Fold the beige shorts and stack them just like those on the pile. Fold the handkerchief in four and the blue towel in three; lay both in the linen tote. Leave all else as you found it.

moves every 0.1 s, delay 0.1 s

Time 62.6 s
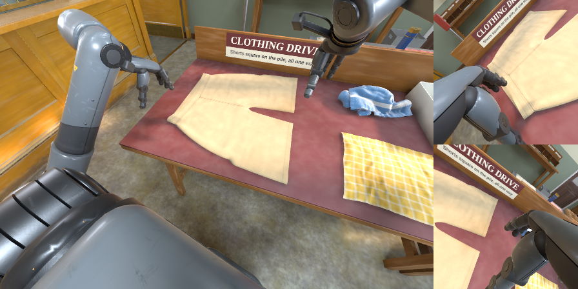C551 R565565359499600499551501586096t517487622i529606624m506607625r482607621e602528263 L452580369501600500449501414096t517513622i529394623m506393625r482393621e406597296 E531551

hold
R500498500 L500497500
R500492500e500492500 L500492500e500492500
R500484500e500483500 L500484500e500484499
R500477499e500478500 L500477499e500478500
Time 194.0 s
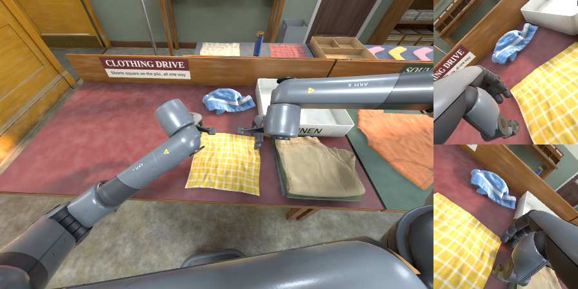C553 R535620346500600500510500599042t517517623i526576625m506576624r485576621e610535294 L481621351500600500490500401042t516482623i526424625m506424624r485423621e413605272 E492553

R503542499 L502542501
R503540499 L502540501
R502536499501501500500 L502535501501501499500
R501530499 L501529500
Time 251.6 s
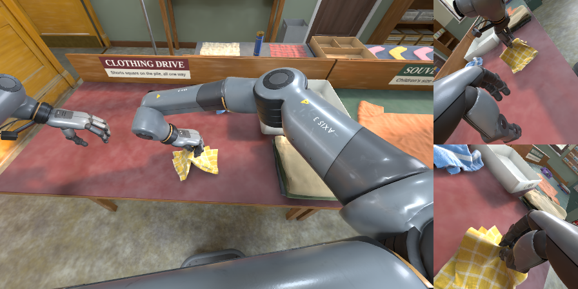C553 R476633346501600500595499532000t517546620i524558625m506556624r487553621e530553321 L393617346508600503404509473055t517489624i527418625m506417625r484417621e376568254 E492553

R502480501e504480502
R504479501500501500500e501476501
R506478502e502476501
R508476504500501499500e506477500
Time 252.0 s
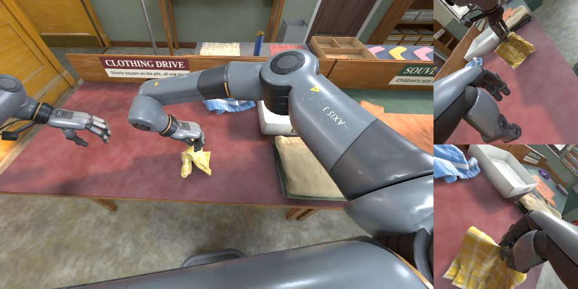C553 R477625347501600501595499532000t517546620i524558625m506556624r487553621e532546321 L393617346508600503404509473055t517489624i527418625m506417625r484417621e376569254 E492553

R510475504500501499500e507478500
R512475505500501499500e508475499
R513475505500501499500
R512478505500502499500e508480498
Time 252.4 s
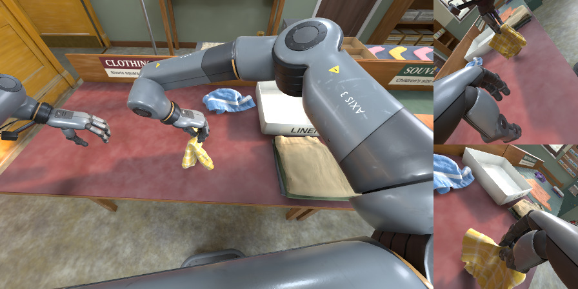C553 R482614349502600501595498530000t517546620i524558625m506556624r487553621e535535321 L393617346508600503404509473055t517489624i527418625m506417625r484417621e376568254 E492553

R510480504500502499500e505480497
R507487503e502485497
Re501495499
hold
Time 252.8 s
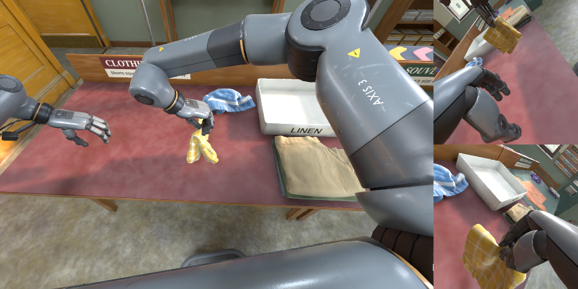C553 R486607351503600501596497528000t517546620i524558625m506556624r487553621e537527321 L393617346508600503404509473055t517489624i527418625m506417625r484417621e376568254 E492553

R500500500
hold
hold
hold
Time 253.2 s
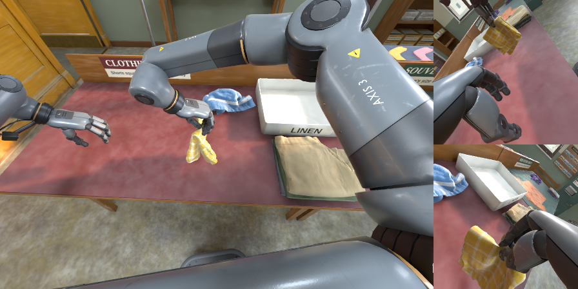C553 R486607351503600501596497528000t517546620i524558625m506556624r487553621e538527320 L393617346508600503404509473055t517489624i527418625m506417625r484417621e376568254 E492553

hold
hold
hold
hold
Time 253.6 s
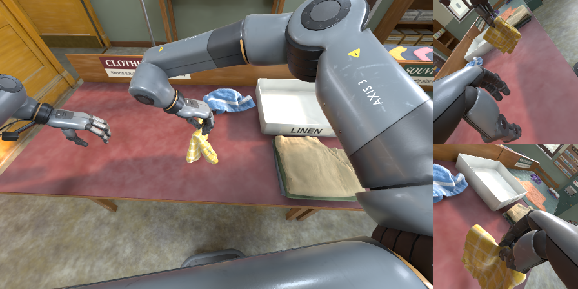C553 R486607351503600501596497528000t517546620i524558625m506556624r487553621e538527320 L393617346508600503404509473055t517489624i527418625m506417625r484417621e376568254 E492553

hold
hold
hold
hold
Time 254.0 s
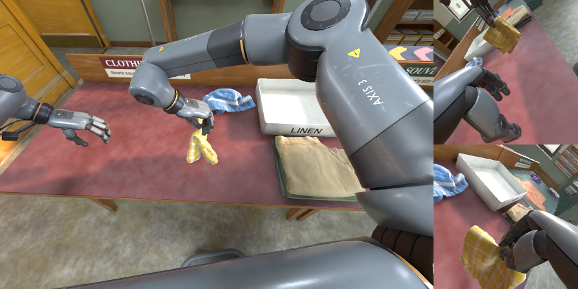C553 R486607351503600501596497528000t517546620i524558625m506556624r487553621e538527321 L393617346508600503404509473055t517489624i527418625m506417625r484417621e376568254 E492553

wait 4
R500498500 L500498500
R500492500e500492500 L500493500e500493500
R500484500e500484500 L500484500e500484500
R500478500e500478500 L501477499e500479500
R501476499e500477500 L501476499e500478500
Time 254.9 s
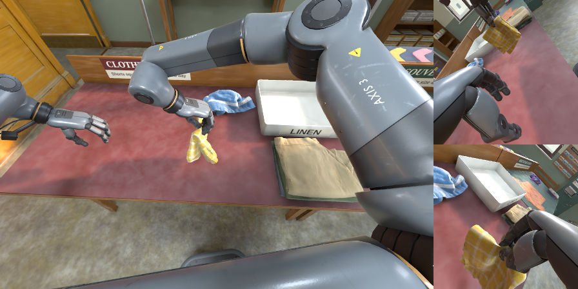C553 R486606351503600501596497528000t517546620i524558625m506556624r487553621e538527320 L393617346509600503404509473055t517489624i527418625m506417625r484417621e376568254 E492553

R501477499e500478500 L500478499e500478501
R500483500e499482500 L500483500e500481501
R500492500 L500492500e500489501
hold
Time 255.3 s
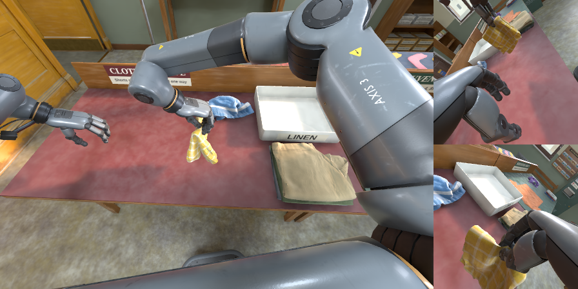C553 R485606351503600501596497528000t517546620i524558625m506556624r487553621e537527321 L393617346508600503404509473055t517489624i527418625m506417625r484417621e376568254 E492553

L500500500
hold
R500499500
hold
hold
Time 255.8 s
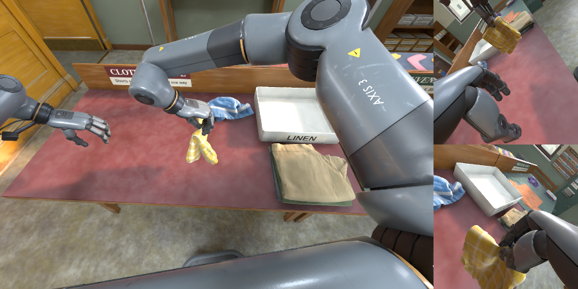C553 R486607351503600501596497528000t517546620i524558625m506556624r487553621e537527320 L393617346508600503404509473055t517489624i527418625m506417625r484417621e376568254 E492553

hold
B501500495
B501500486
B502500475
R502500501 L502500501 B503500465
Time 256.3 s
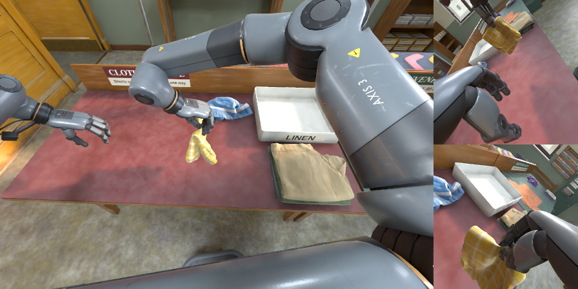C553 R486607351503600501596496528000t517546620i524558625m506556624r487553621e538527321 L393617346509600503404509473055t517489624i527418625m506417625r484417621e376568254 E492553

B505500456
R502500501 L502500502 B506500448
B506500442
R501500500 B506500436
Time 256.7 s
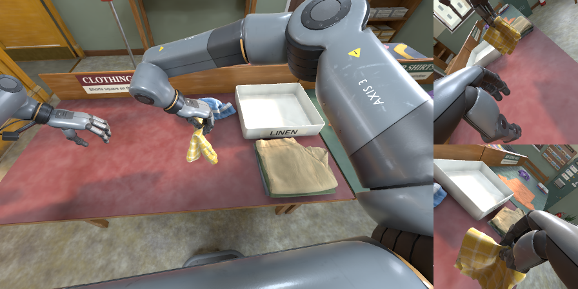C553 R486607351503600501596497528000t517546620i524558625m506556624r487553621e538527321 L393617346509600503404509473055t517489624i527418625m506417625r484417621e376568254 E492553

L501499500 B507500430
B508499424
R502500500 L502499500 B508499421
R502500501 B509499419
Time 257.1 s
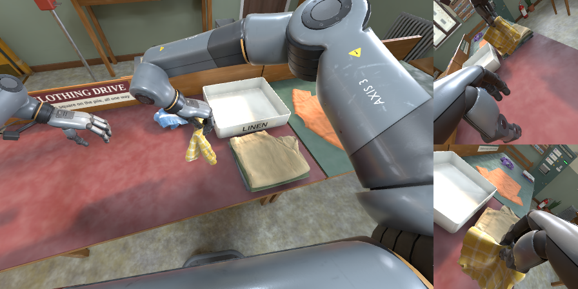C553 R486607351503600501596497528000t517547620i524558625m506556624r487553621e538527321 L394617346509600503404509473055t517489624i527418625m506417625r484417621e376568255 E492553

L501499500500501500500 B509499419
B508499418
B508499420
B508499423
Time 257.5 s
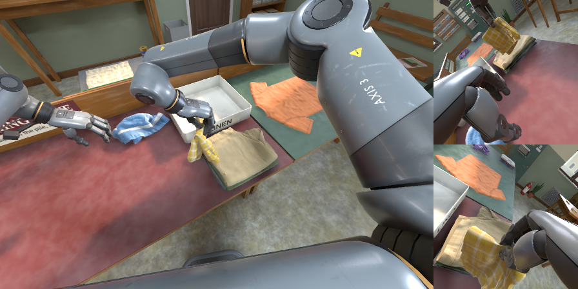C553 R486607351503600501596497528000t517547620i524558625m506556624r487553621e538527320 L394617346509600502404509474055t517489624i527418625m506417625r484417621e376568254 E492553

B508499428
B507499433
L499500499 B506499439
B505500446
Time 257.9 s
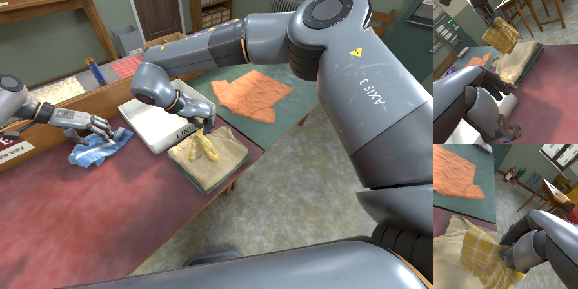C553 R486607351503600501596497528000t517547620i525558625m506556624r487553621e538527320 L394617346509600502404509474055t517489624i527418625m506417625r484417621e376568255 E492553

R499499498 B505500455
B504500463
L499500499500499500500 B503500472
R499500500 B502500481
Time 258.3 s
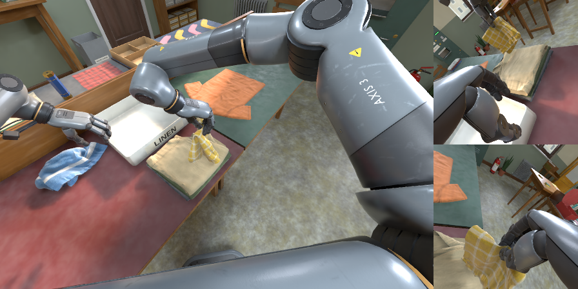C553 R486607350503600501596497528000t517547620i525558625m506556624r487553621e538527320 L393617346508600502404509474055t517489624i527418625m506417625r484417621e376568255 E492553

L499499498 B501500491
R499500499 L499499498 B506500498
B518500501
R499500501 B532500501
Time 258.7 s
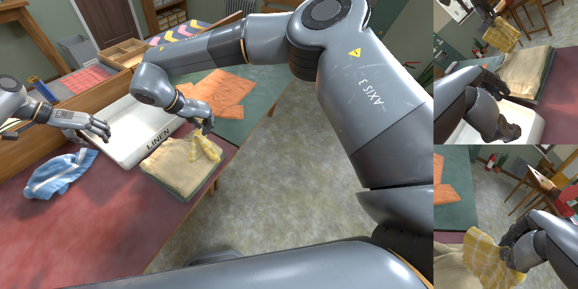C553 R486607351503600501596497528000t517547620i525558625m506556624r487553621e537527321 L393617346508600503404509473055t517489624i527418625m506417625r484417621e376568255 E492553

B543500501
B549500501
R500502504 B547500500
B539500500
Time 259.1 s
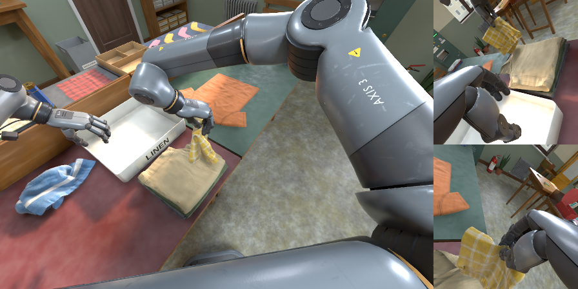C553 R486607350503600501596497528000t517547620i525558625m506556624r487553621e538527320 L393617346509600503404509473055t517489624i527418625m506417625r484417621e376568254 E492553

B526500500
B511500501
L501497495 B503500507
B503500518
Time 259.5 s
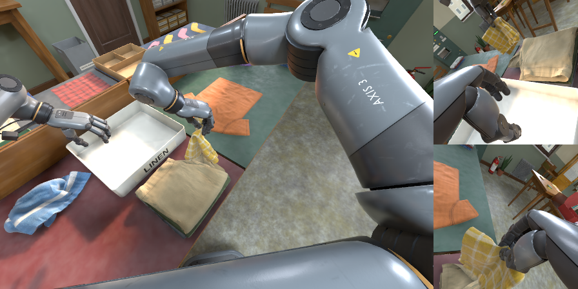C553 R486607350503600500596497528000t517547620i525558625m506556624r487553621e538527319 L393618345509600502404509473055t517489624i527418625m506417625r484417621e376568253 E492553

B506500532
R497501503 L497502501 B509500545
B512501555
B514501564
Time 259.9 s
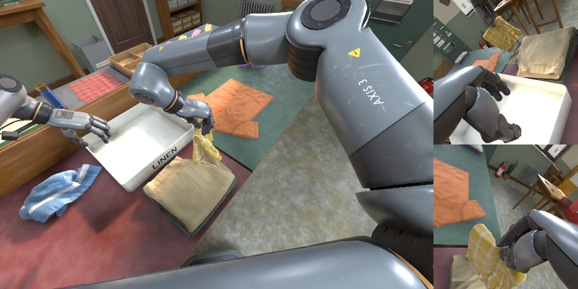C553 R485607351503600501596497528000t517547620i524558625m506556624r487553621e537527321 L393617346508600502404509473055t517489624i527418625m506417625r484417621e375568254 E492553

R499499498 B515501570
L500499498 B515501574
B516501576
R500500500500499500500 B516501576
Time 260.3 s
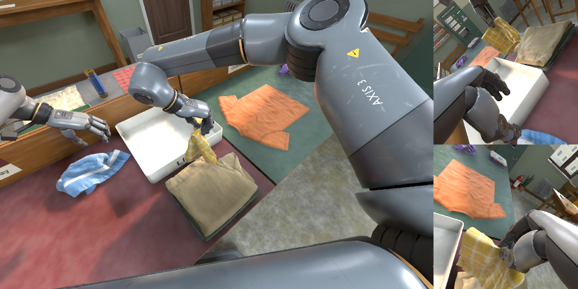C553 R485607351503600501596497528000t517547620i524558625m506556624r487553621e537527320 L393617346508600503404509473055t517489624i527418625m506417625r484417621e376568254 E492553

L499500500 B516501574
B515501569
B513501562
B511501552
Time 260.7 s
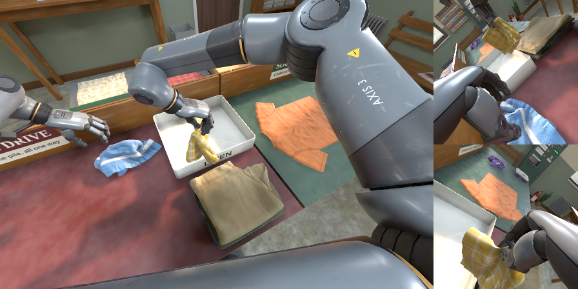C553 R485607350503600501596497529000t517547620i524558624m506556624r487553621e537527320 L393617345509600502404509473055t517489624i527418625m506417625r484417621e376568254 E492553

L502499500 B509501541
R502500500 B506500528
B503500514
R503500500500501500500 L503499501
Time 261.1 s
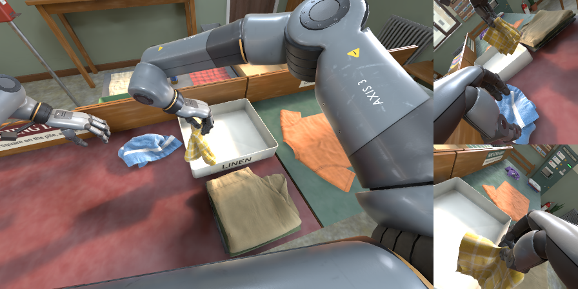C553 R485607351503600501596496529000t517547620i524558624m506556624r487553621e538527320 L393617346509600503404509473055t517489624i527418625m506417625r484417621e376568254 E492553

L503499500
hold
hold
hold
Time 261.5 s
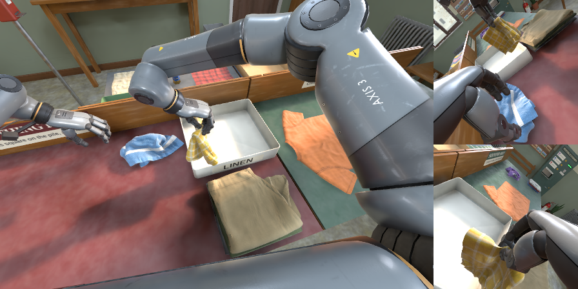C553 R485607351503600501596496528000t517547620i524558624m506556624r487553621e537527320 L393617346508600502404509473055t517489624i527418625m506417625r484417621e376568254 E492553

hold
hold
hold
hold
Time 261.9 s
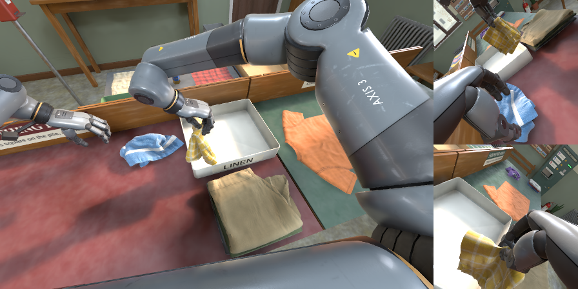C553 R486607351503600501596496528000t517547620i524558624m506556624r487553621e537527320 L393617346509600502404509473055t517489624i527418625m506417625r484417621e376568254 E492553

hold
hold
hold
hold
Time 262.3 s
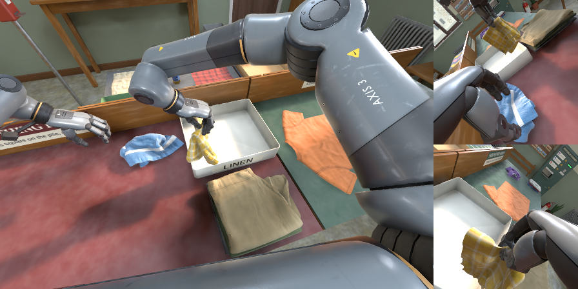C553 R486607351503600501596496528000t517547620i524558624m506556624r487553621e537527320 L393617346509600502404509473055t517489624i527418625m506417625r484417621e376568254 E492553

hold
hold
hold
hold
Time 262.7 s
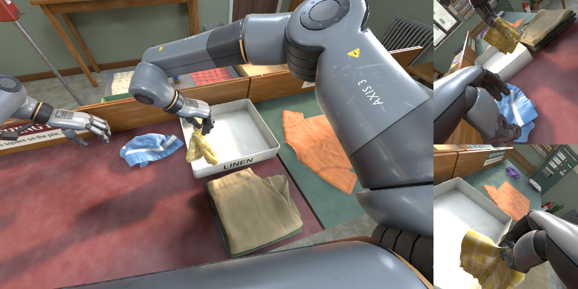C553 R485607351503600501596496528000t517547620i524558624m506556624r487553621e537527320 L393617346509600502404509473055t517489624i527418625m506417625r484417621e376568254 E492553

hold
hold
hold
hold
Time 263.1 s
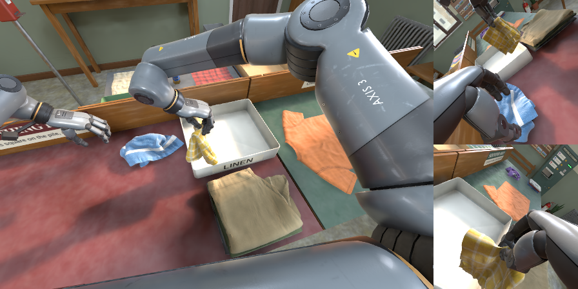C553 R486607351503600501596496528000t517547620i524558624m506556624r487553621e537527320 L393617346509600502404509473055t517489624i527418625m506417625r484417621e376568254 E492553

hold
hold
hold
hold
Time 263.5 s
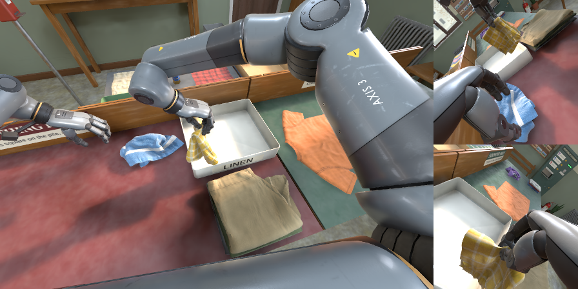C553 R486607351503600501596496528000t517547620i524558624m506556624r487553621e537527320 L393617346509600502404509473055t517489624i527418625m506417625r484417621e376568254 E492553

hold
hold
hold
hold
R513499508502499498500
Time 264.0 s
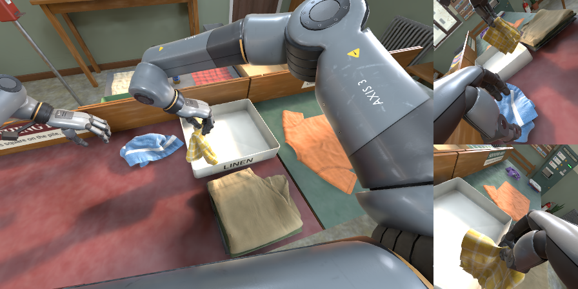C553 R486607351503600501596496528000t517547620i524558624m506556624r487553621e537527320 L393617346509600502404509473055t517489624i527418625m506417625r484417621e376568254 E492553

R527499516503497496500
R535498521504497496500
R539498523504497496500
R540498524504497495500
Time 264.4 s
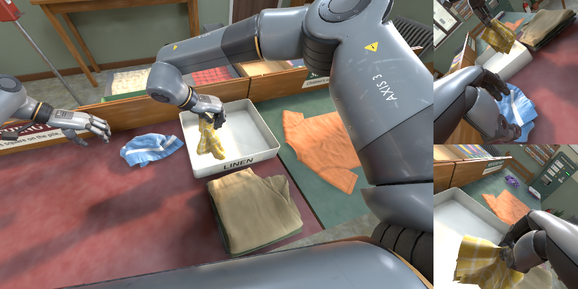C553 R497606358508599506594490532000t517547620i524558624m506556624r487553621e543525321 L393617346509600502404509473055t517489624i527418625m506417625r484417621e376568254 E492553

R541499524504497495500
R539499524504497495500
R538498522504497495500
R535498519505497496500
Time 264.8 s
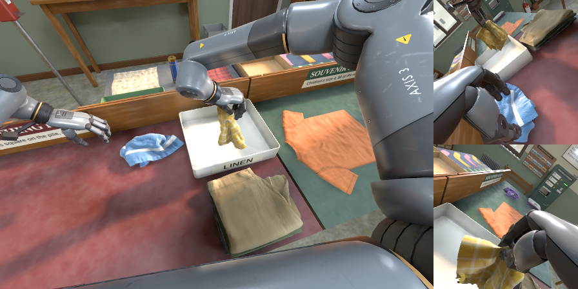C553 R515606369515598512592482535000t517547620i524558624m506556624r487553621e553522320 L393617346509600502404509473055t517489624i527418625m506417625r484417621e376568254 E492553

R532499516505497496500
R528503512504498495500
R525507510504498493500
R522511510505498493500
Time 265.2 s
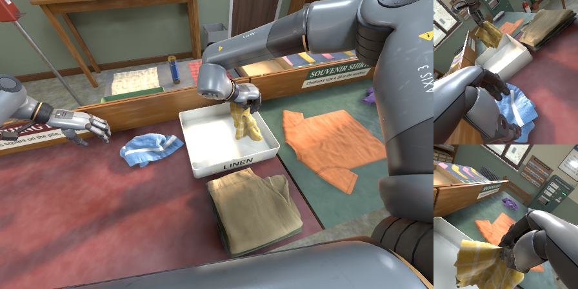C553 R528607375521596519589473537000t517547620i524558624m506556624r487553621e560520319 L393617346509600502404509473055t517489624i527418625m506417625r484417621e376568254 E492553

R521515509505499494500
R520519507505499494500
R518520506505498494500
R515520505504498494500
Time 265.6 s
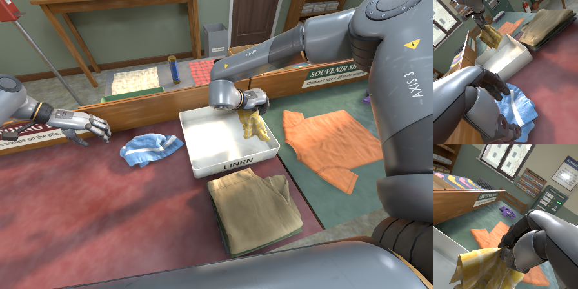C553 R538614379530592526585462537000t517547620i524557624m506556624r487553621e561523320 L393617346509600502404509473055t517489624i527418625m506417625r484417621e376568254 E492553

R511519504504498494500
R508517503503499494500
R507516502502500495500
R505515501501500496500
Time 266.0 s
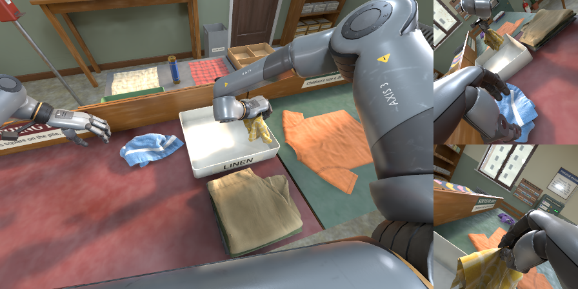C553 R543621381537588531580453537000t517546620i524557624m506556624r487553621e558529322 L393617346508600502404509473055t517489624i527418625m506417625r484417621e376568254 E492553

R504515500500500496500
R504514500500500496500
R501513499501500496500
R498512498500500497500
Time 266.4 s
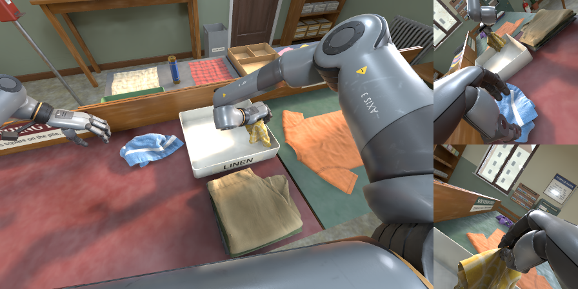C553 R545628381542585532577448537000t517546620i524557624m506556624r487553621e555535323 L393617346508600502404509473055t517489624i527418625m506417625r484417621e376568254 E492553

R494512496499501499500
R490511495499501500500
R485511493499501500500
R483511493
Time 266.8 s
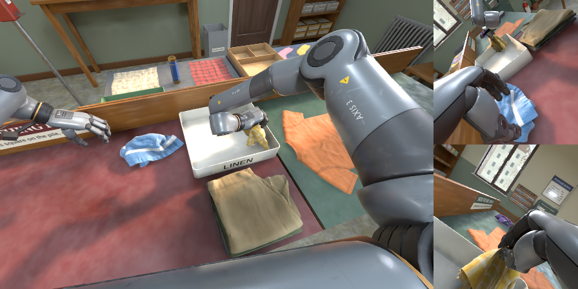C553 R542633380544584531577447536000t517546620i524557624m506556624r487553621e551540324 L393617346508600502404509473055t517489624i527418625m506417625r484417621e376568254 E492553

R483512492499501499500
R484512493498500500500
R484514493498500501500
R484515493498501502500
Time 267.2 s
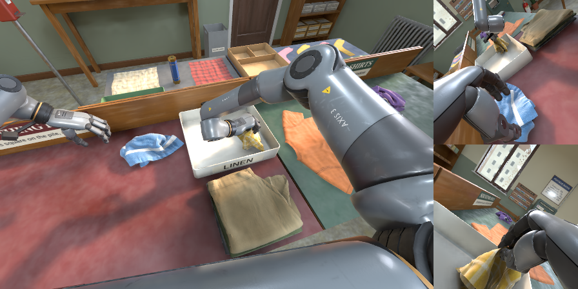C553 R535638376544585528577448537000t517546620i524557624m506556624r487553621e545545324 L393617346509600502404509473055t517489624i527418625m506417625r484417621e376568254 E492553

R483516493498501502500
R483516493498500502500
R483515493498500502500
R484514493498500502500
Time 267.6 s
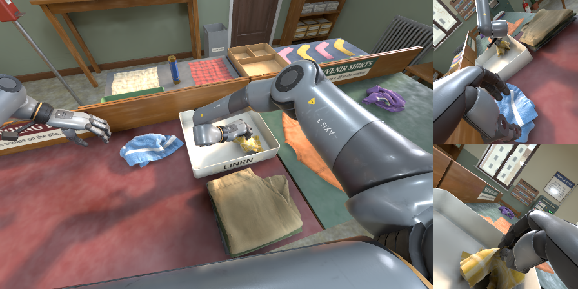C553 R527645373542587525578451538000t517546620i524557624m506556624r487553621e540551323 L393617346509600502404509473055t517489624i527418625m506417625r484417621e376568254 E492553

R485514494498500502500
R487513495498500502500
R489511495499501502500
R489511495499501502500
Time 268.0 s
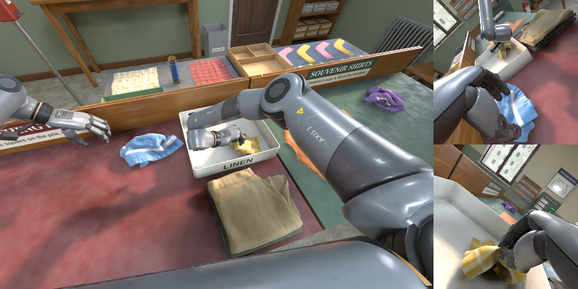C553 R521651371540589523580454539000t517547620i524557624m506556624r487553621e536557322 L393617346509600502404509473055t517489624i527418625m506417625r484417621e376568254 E492553

R489511496498500502500
R489510496498500502500
R491510496498500502500
R491509496
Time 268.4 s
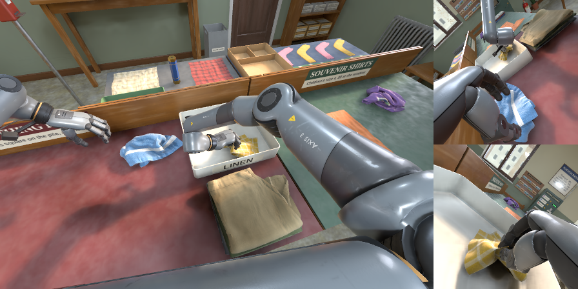C553 R516656369538590520582457539000t517547620i524557624m506556624r487553621e533561320 L393617346509600502404509473055t517489624i527418625m506417625r484417621e376568254 E492553

R492509496499501501500
R492508496498501502500
R493507497498500502500
hold
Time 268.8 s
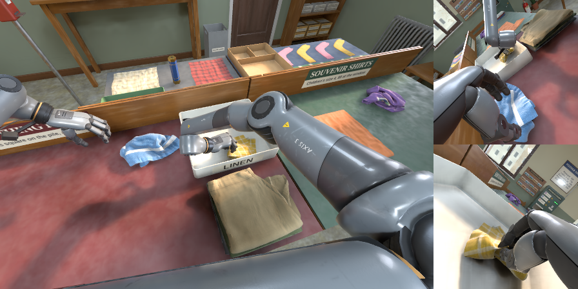C553 R512660367536592517583460539000t517547620i524557624m506556624r487553621e530565319 L393617346509600502404509473055t517489624i527418625m506417625r484417621e376568254 E492553

hold
R500500500
R500500500
Rt504521490
R500500500500500501500t503514494i499487495m500495498r500501500
Rt501499500i500496498m500500499r500505500
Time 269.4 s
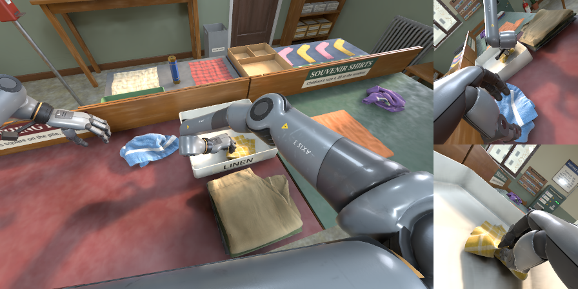C553 R511660367535592517583461540000t517547620i524557624m506556624r487553621e529566318 L393617346509600502404509473055t517489624i527418625m506417625r484417621e376568254 E492553

R499499500499500501500t500485503i500505500m500506500r499510500
R499499499499500501500t500487503i500502500m500503500r499506500
R499500499t500482503i501508501m500507501r499508500
R499500499500500501500t500493501i500503500m500503500r500503500
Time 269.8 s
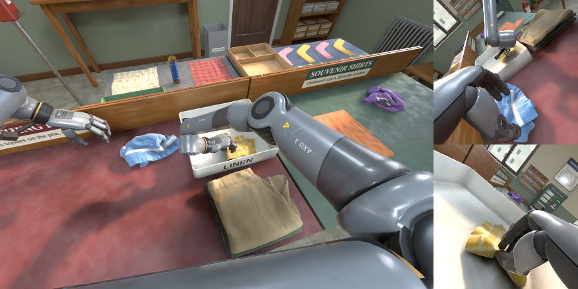C553 R511660367534593516584462540008t517537623i525560624m506560624r486560621e530565319 L393617346509600502404509473055t517489624i527418625m506417625r484417621e376568254 E492553

R499500499t500492500i501507500m500507500r499507500
R499500499499500501500t500499500i500501500m500502500r500502500
R497500498498500503500t500494500i501506500m500506500r499506500
R495499498498500504500t500494500i501506500m500506500r499506500
